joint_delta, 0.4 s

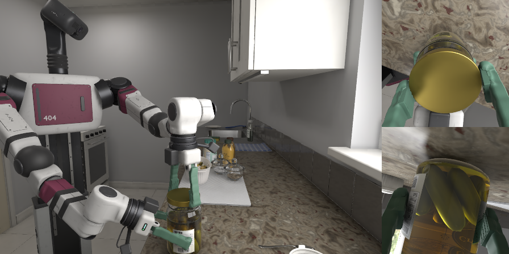R joints 47 -13 21 -109 36 86, 566 153 54, 39 79 -47, -90 44 0, 90. L joints 60 16 53 -162 112 94, 570 160 153, 0 0 -100, 100 -7 0, 81. Torso joints 881. Camera 1009 -182 401, -76 64 -14, 64 77 0

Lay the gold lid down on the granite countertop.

R498499508489502509480 L501508510507512497485
